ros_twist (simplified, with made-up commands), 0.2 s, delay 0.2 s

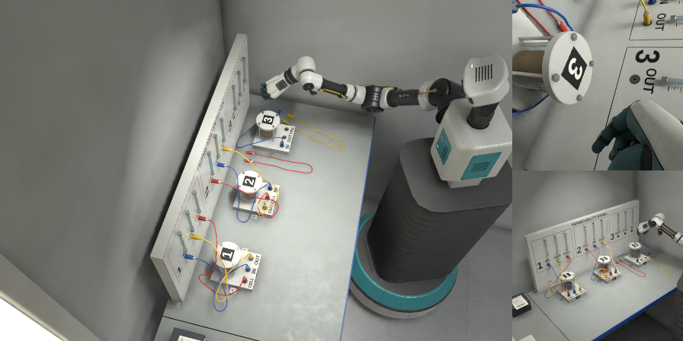R 615 -504 185, 39 -58 -71, 75 65 -12, 12, tips 15 28 124, 15 66 125, 6 43 74, -10 40 66, -21 39 60. Base. Camera 812 864 1762, -6 -53 -85, -99 12 -1

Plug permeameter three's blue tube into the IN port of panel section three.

twist: {linear: {x: -0.039, y: -0.021, z: -0.063}, angular: {x: 0.58, y: -0.04, z: -0.87}}
gripper: {position: 0.012}
thumb: {thumb_x: 0.000, thumb_y: 0.000, thumb_z: 0.000}
index: {index_x: 0.000, index_y: 0.000, index_z: 0.000}
middle: {middle_x: 0.000, middle_y: 0.000, middle_z: 0.000}
ring: {ring_x: 0.000, ring_y: 0.000, ring_z: 0.000}
little: {little_x: 0.000, little_y: 0.000, little_z: 0.000}
cmd_vel: {linear: {x: 0.000, y: 0.000}, angular: {z: 0.00}}
